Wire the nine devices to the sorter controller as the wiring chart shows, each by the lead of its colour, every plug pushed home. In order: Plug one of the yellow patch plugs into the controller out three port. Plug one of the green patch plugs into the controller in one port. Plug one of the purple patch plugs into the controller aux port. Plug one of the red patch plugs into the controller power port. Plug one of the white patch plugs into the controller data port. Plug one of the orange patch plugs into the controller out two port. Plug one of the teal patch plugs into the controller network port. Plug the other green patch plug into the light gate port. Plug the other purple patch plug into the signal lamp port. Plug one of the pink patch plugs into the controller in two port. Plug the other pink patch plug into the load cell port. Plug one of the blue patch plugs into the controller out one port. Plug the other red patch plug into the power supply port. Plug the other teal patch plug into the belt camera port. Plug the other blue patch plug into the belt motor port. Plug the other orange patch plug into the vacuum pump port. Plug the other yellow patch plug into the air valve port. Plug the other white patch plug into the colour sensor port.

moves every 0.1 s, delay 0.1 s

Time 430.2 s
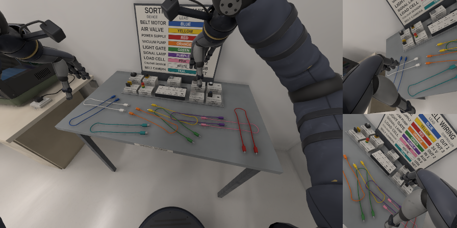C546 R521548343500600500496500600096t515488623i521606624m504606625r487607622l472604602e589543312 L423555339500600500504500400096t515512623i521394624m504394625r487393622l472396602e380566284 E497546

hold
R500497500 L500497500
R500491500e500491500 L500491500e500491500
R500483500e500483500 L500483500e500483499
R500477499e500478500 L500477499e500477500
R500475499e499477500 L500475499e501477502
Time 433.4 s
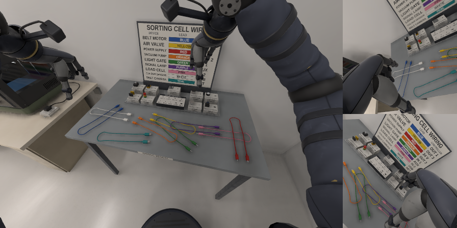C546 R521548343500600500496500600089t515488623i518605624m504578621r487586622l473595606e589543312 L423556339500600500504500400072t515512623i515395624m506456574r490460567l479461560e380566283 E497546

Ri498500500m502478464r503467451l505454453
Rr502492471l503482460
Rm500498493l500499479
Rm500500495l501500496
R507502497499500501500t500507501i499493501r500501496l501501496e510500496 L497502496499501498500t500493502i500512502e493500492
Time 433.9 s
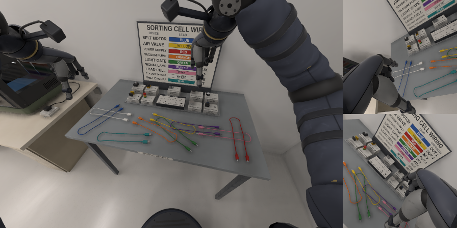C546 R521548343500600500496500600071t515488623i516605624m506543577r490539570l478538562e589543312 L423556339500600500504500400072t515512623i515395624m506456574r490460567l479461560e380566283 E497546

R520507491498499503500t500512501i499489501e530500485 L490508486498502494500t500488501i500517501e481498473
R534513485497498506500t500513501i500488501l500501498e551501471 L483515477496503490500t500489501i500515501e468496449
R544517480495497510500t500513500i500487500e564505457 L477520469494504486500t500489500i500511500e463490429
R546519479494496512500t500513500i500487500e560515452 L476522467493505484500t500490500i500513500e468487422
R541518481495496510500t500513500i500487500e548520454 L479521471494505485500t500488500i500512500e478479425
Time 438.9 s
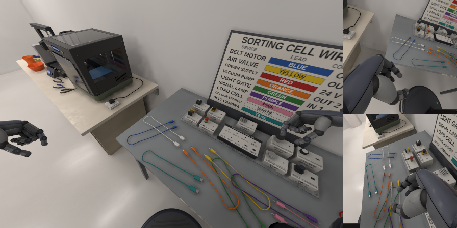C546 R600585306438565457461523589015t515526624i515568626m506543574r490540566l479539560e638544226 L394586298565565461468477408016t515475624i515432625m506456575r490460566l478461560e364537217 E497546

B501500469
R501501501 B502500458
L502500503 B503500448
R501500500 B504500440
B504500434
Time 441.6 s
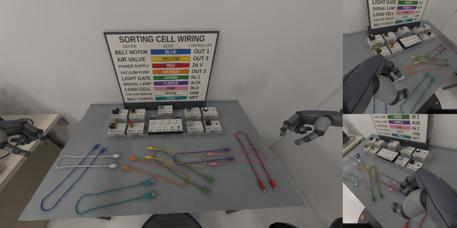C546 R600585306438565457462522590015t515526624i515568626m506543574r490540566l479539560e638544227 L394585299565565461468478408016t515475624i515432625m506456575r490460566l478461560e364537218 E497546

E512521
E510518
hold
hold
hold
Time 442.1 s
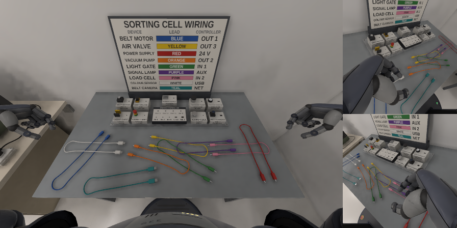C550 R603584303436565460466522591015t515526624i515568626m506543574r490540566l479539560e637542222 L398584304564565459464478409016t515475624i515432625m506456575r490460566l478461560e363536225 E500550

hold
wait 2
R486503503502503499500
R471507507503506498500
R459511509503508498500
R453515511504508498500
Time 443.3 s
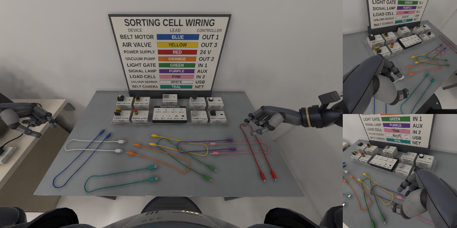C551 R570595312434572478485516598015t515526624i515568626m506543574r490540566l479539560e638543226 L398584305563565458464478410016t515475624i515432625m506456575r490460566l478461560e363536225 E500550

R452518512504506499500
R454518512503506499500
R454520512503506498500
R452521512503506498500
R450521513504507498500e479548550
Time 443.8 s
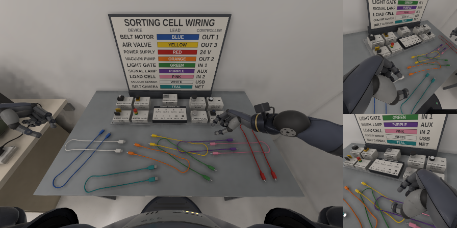C551 R544606319435575490496510599015t515526624i515568626m506543574r490540566l479539560e637559247 L398584305563565458464478410016t515475624i515432625m506456575r490460566l478461560e363536225 E500550

R449522514504507498500e471550550
R449524513504506498500
R449526513503506498500
R450526513503506498500
R451528512503506498500e449543527
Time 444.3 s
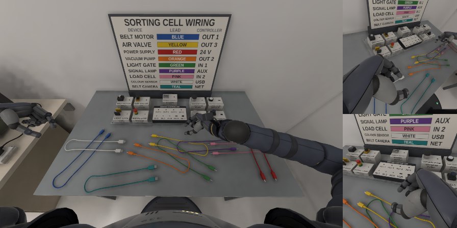C551 R516619327437577501507504600015t515526624i515568626m506543574r490540566l479539560e620587273 L398584305563565458464478410016t515475624i515432625m506456575r490460566l478461560e363536225 E500550

R452530511502506498500e448537522
R455530511502504498500e451531515
R461530509e458525509
R470528507501501499500e469518504
R480525505
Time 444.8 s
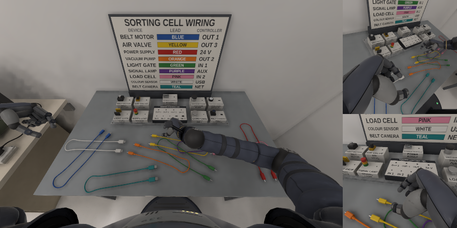C551 R490635333439579509515500599015t515526624i515568626m506543574r490540566l479539560e594606284 L398584305563565458464478410016t515475624i515432625m506456575r490460566l478461560e363536225 E500550

R489518503
hold
hold
hold
hold
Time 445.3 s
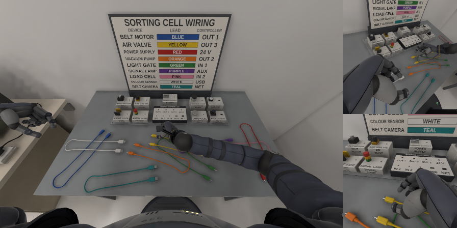C551 R484642335439579510516500599015t515526624i515568626m506543574r490540566l479539560e587610284 L398584305563565458464478410016t515475624i515432625m506456575r490460566l478461560e363536225 E500550

R495509501
R490518501499500501500
R489518501
R492514501
R495509501
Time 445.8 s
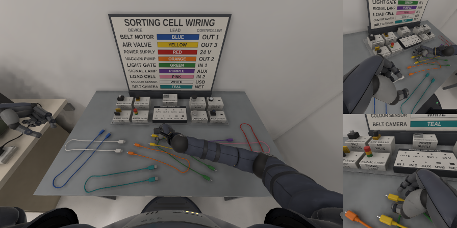C551 R480649335439578509516501599015t515526624i515568626m506543574r490540566l479539560e584613282 L398584305563565458464478410016t515475624i515432625m506456575r490460566l478461560e363536225 E500550

R497505500
hold
hold
R500501500t500504500i500494499
Rt500505500
Ri500494500
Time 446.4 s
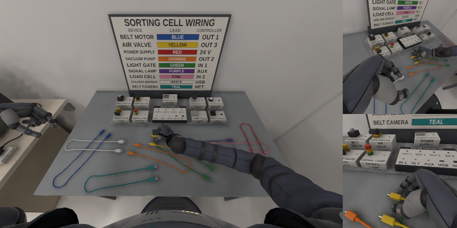C551 R479650335439578509516500599015t515526624i515568626m506543574r490540566l479539560e582614282 L398584305563565458464478410016t515475624i515432625m506456575r490460566l478461560e363536226 E500550

Rt499504500i500496500
Rt499504500i500496500
Rt500504500i501494500
Rt500504500
Rt499505500i500495500
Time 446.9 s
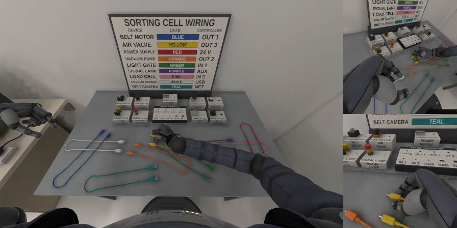C551 R479650335439578509516501599005t516532625i516560625m506543574r490540566l479539560e582614282 L398584305563565458464478410016t515475624i515432625m506456575r490460566l478461560e363536226 E500550

Rt499503499i500497499
Rt500509497i502491497m500500498r500500498l500500498
Rt501514495i503486494m500500497r500500497
Rt501516494i503485494l501500497
Rt500514495i501487495m500500497r500500497l501501497
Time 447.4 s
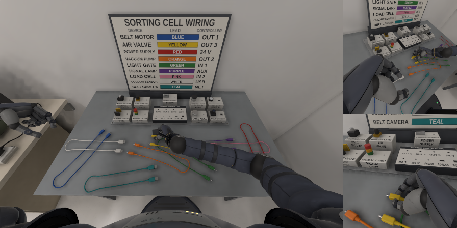C551 R479650335439578509516501599001t516534624i517557625m506544572r490540564l479539558e582614282 L398584305564565458464478410016t515475624i515432625m506456575r490460566l478461560e363536225 E500550

Rt499509497i500492497m500500497r500500497
Rt499507498i500494498m500500497l500500498
Rm500500497r500500497l500500498
Ri501493498m500500497l500500498
R500499500t500507498m500500497l500501498
R500491500r499501498e502495505
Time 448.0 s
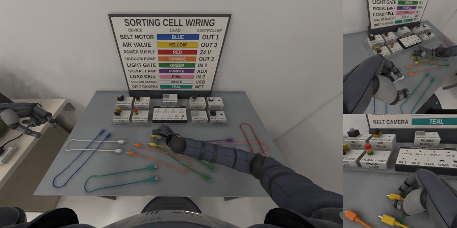C551 R479650335439578509516501599002t516534624i516557625m506544567r491540559l479540554e582614282 L398584305564565458464478410016t515475624i515432625m506456575r490460566l478461560e363536225 E500550

R501480502e503491509
R503469505500500499500e503488513
R505461508501499496500m500501499r500502499e502483519
R506458514502497488500t500508498i501492497l500500499e496474530
R507459519502495480500
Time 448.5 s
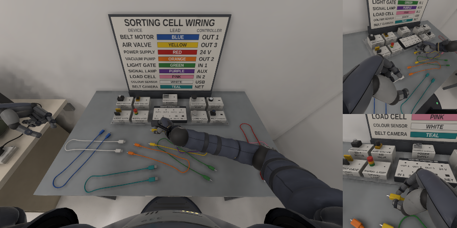C551 R481636338443581510515499599002t516534624i516557626m506544565r490542557l478541553e583609288 L398584305564565458464478410016t515475624i515432625m506456575r490460566l478461560e363536226 E500550

R508464521503495476500t501510498i502490497m500500499l500501499
R509471521503495474500t501512497i502489497r500500499
R509478521503494474500t501510497i501491497m500500498l500501499
R509482522503494475500t501511497i501489496r500501499e481466523
R509485522503495475500t501507498i501493497e481467520
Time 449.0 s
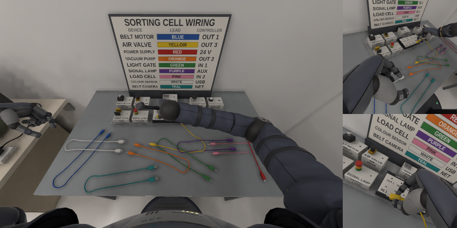C551 R488620350484598510502490599002t516534624i516557626m506545563r490542556l478542551e575590305 L398584305563565458464478410016t515475624i515432625m506456575r490460566l478461560e363536225 E500550

R509488522503495475500i501492497e480471516
R509491522503495475500i501493498m500500501r500500501l501499501e481473513
R509494523503495476500t500508498i501492498r500499501
R510497523503495476500t500507498i501493498
R511500523503495475500t500508497i501492497
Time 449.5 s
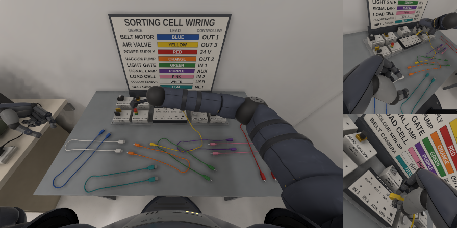C551 R495615363529594516486488598002t516534625i516557626m506545564r490543557l478541552e565574314 L398584305563565458464478410016t515475624i515432625m506456575r490460566l478461560e363536225 E500550

R510503523504494475500t501510497i502490496
R510507523504494476500t501512496i502489496m500500499r500501499l500501499
R510513521503494476500t501513496i502487496
R509520519503495477500t500515495i502486495
R506529513503496483500t501516495i503484494
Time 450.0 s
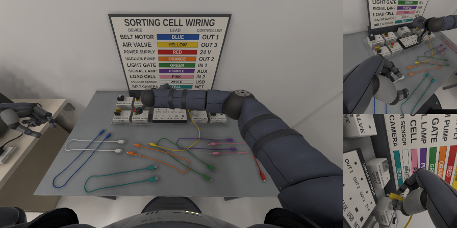C551 R502618375567570526471493595002t516534624i516557626m506545563r490543556l478542551e554569316 L398584305563565458464478410016t515475624i515432625m506456575r490460566l478461560e363536225 E500550

R502536506502498491500e488529490
R501533501501499497500e493534489
R501526499e498527490
R500514499t501513496i501487495
R500505499t500508498i500491497
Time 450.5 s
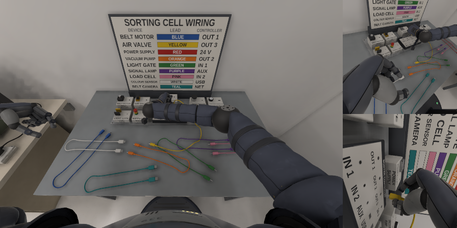C551 R503634378575560529468495595002t516534624i517557626m506545563r490543556l478542551e547581311 L398584305563565458464478410016t515475624i515432625m506456575r490460566l478461560e363536225 E500550

R500500500t500507498i500493497
Rm500500501l500500501
Ri501493498r500499501
R500502500500500497500
R499505500500500493500e489510494
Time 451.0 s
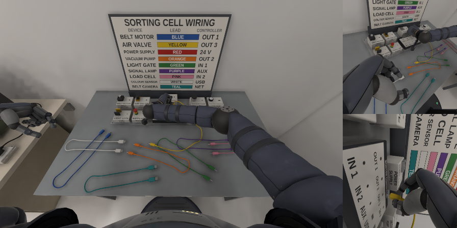C551 R503634378575560529467495594002t516534624i516558626m506545564r490543557l478542552e547583311 L398584305563565458464478410016t515475624i515432625m506456575r490460566l478461560e363536225 E500550

R498507500500500493500e488513492
R499507500500500496500e493510494
R500505500e497507496
R501504500e499507496
R501502500e500506497
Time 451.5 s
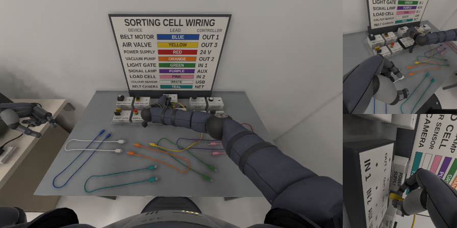C551 R503637378579554529467498594002t516534624i516557626m506545564r490542557l478542552e543587308 L398584305564565458464478410016t515475624i515432625m506456575r490460566l478461560e363536225 E500550

R500502499e500503499
R500501500
hold
hold
hold
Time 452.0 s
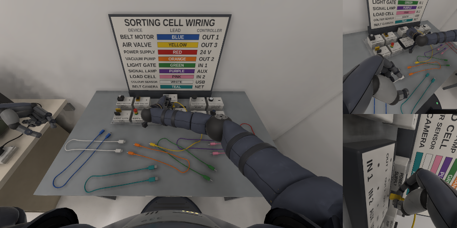C551 R503638378579554529467498594002t515534624i516557626m506545564r490542557l478542552e543589307 L398584305564565458464478410016t515475624i515432625m506456575r490460566l478461560e363536225 E500550

hold
hold
hold
hold
R501500499t502508498i502491497m500500501l501499500
Rt502513496i502486494
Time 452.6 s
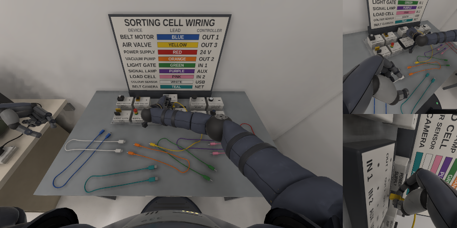C551 R503638378579554529467498594001t516534624i516557626m506545564r490542557l478542552e543589307 L398584305564565458464478410016t515475624i515432625m506456575r490460566l478461560e363536225 E500550

R501503499t502514496i503485494m500500499
R501506498r499501499l500501499
R502508498t501516495i503484494
R502509498t502519493i503481492
R503511497t503522491i503477490
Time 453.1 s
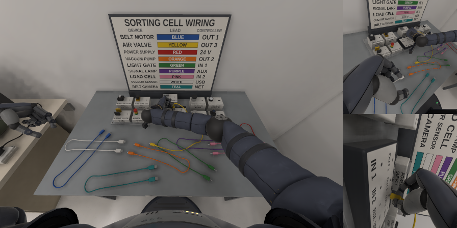C550 R503638378579553530467497594001t516535624i517556625m506545563r490543556l478542551e543589307 L398584305564565459464478409016t515475624i515432625m506456575r490460566l478461560e363536226 E500550

R503512497t505525490i504474487
R504511497t506527488i503470484
R504507497t507529487i505467482
R503503499
R501499502i506467483
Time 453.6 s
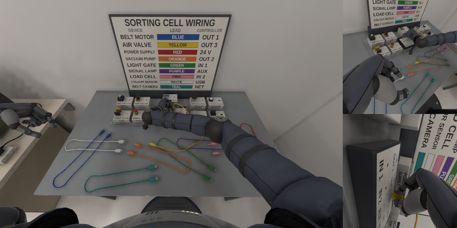C550 R503640377579553530467496594000t513537624i516558626m506545563r490543556l478542551e543590307 L398584305564565458464478410016t515475624i515432625m506456575r490460566l478461560e363536226 E500550

Rt508529486
hold
R501500500t507527488i506471485r500500499
Rt507530486i506468483
Rt505521492i504478490
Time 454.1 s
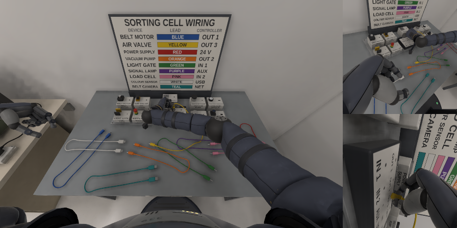C551 R503640377579554529467497594000t515536624i516557626m506545563r490543556l478542551e543590307 L398584305564565458464478410016t515475624i515432625m506456575r490460566l478461560e363536225 E500550

Rt502507498i502492498r500500501
Rt500499500i500501500
Rt500498500i500502500
Rt500497500i499503500
Rt500496500i499504500
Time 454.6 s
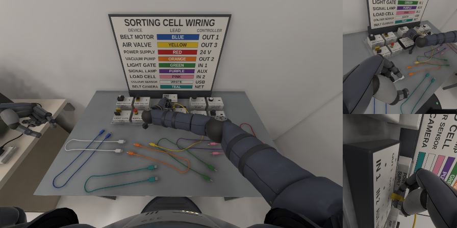C551 R503640377579554529467498594004t515533624i516559626m506545563r490543557l478542551e543590307 L398584305564565458464478410016t515475624i515432625m506456575r490460566l478461560e363536226 E500550

Rt500494500i499507500m500498503r500499502l500498503
Rt500496500i499505499m500497505r500497504l500499504
Rm500500506r500499503l500499504
Rt501500500m500500504r500497504l501498504
R499499499m500500503r500498503l501498503
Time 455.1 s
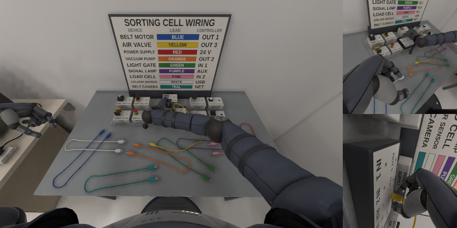C551 R503640377579554529467498594011t514528624i515565625m506543567r490541560l478541555e543590307 L398584305564565458464478410016t515475624i515432625m506456575r490460566l478461560e363536225 E500550

R494494497m500500502r500498503l501499503
R487487495m500500502r500500502
R479479492m500500502l501500502
R476473489t500497500i500502500m500500502r500501501 L503500500
R489465485499500502500m500500502r500501501l500500501 L516503499502502500500
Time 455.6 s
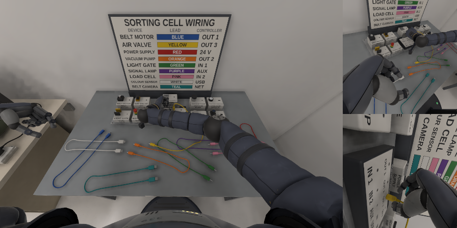C551 R498635375579554529467498594011t515528624i515566625m507543571r490539564l479539558e539588307 L398584305563565458464478410016t515475624i515432625m506456575r490460566l478461560e363536225 E500550

R508459480498501506500m500500502r500501501e528487512 L531506499503503501500
R531462475495502512500m500501502r500501501e551491512 L545509499504503501500
R546467471491502517500r500500501e565497506 L554512499504504501500
R553472470490502519500r500500501e570503497 L558515499504504501500
R554475470490503519500e568504490 L557517499504503501500
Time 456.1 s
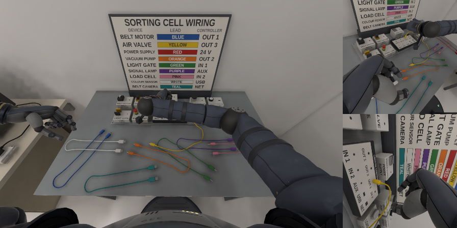C551 R505616363569569524468499595016t515525624i515568625m507543573r490540565l478539559e558584311 L416588304561568458459482411016t515475624i515432625m506456575r490460566l478461560e363537226 E500550

R554477469490503519500 L557517498504503500500
R554479469490503519500 L557517498504503500500
R555481470489503519500 L558518498504503501500
R556482470489502519500e564497463 L558518499504503501500
R557483470489502519500e570484456 L557519499504503501500
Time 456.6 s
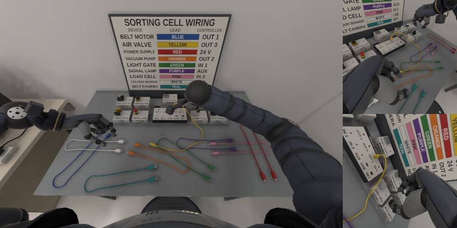C551 R532604345539592508471504596016t515525624i515568625m507543574r490540566l478539559e594587300 L448598303557572459453488413016t515475624i515432625m506456575r490460566l478461560e361548239 E500550

R557484469489503520500e569479445 L557520498504503501500
R557484469489503521500 L557519498504502500500
R556485469489502520500 L555519498504502501500
R550487472490502519500 L549518498503502501500
R543488476491502517500 L543516499503502501500
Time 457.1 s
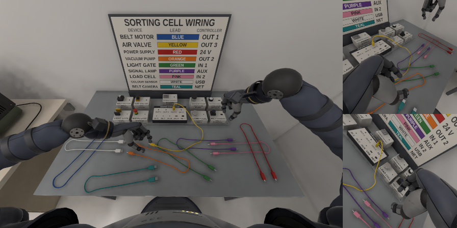C551 R561596328503599488472512595016t515525624i515568625m507543574r490540566l478539559e628576267 L479609302554575461448493415016t515475624i515432625m506456575r490460566l478461560e369576262 E500550

R539489478492501516500 L538516499503501501500
R536490480492501515500e512417439 L535515499503501500500
R536491482493502515500e500428451 L534514498502501500500
R538491482493503515500e494453461 L536515498502502501500
R544491479491503519500e493472467 L543519499503502501500
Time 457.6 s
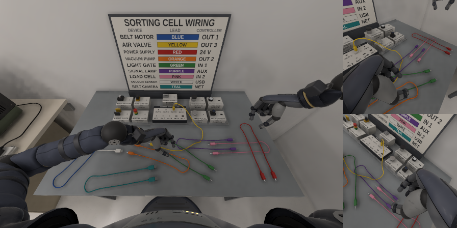C550 R582590315473593474469517594016t515525624i515568625m507543574r490540566l478539559e638541233 L501617301552576462445496416016t515475624i515432625m506456575r490460566l478461560e386595276 E500550

R548492476489503523500 L551523498503502500500
R543493479488503524500 L554526496503502500500e550529513
R533495483489502522500 L553528496503502501500
R517498491493500514500 L547528496
L539527496501500500500
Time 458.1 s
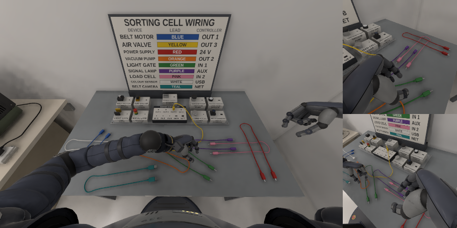C550 R602585303438569462467521592016t515525624i515568625m507543574r490540566l478539559e636533222 L528630299549579464441499419016t515475624i515432625m506456575r490460566l478461560e411610284 E500550

L527525496
L517521496
R500500499500500500500 L508513498
R500500500
L499501500
